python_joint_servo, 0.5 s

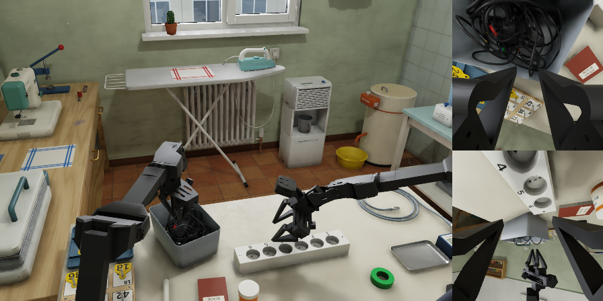R joints 50 17 99 14 22 -25, 396 -34 115, 35 57 -74, -89 46 -7, 66. L joints 31 32 60 0 89 147, 497 213 144, 0 0 -100, -90 -44 0, 30. Camera -299 346 789, 83 -28 -48, -32 -95 1
right.servo_j([0.880, 0.295, 1.732, 0.248, 0.390, -0.435])
right.gripper.move(0.066)
left.servo_j([0.534, 0.550, 1.039, -0.004, 1.554, 2.565])
left.gripper.move(0.030)

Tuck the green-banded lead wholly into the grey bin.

left.servo_j([0.534, 0.550, 1.168, -0.006, 1.417, 2.573])
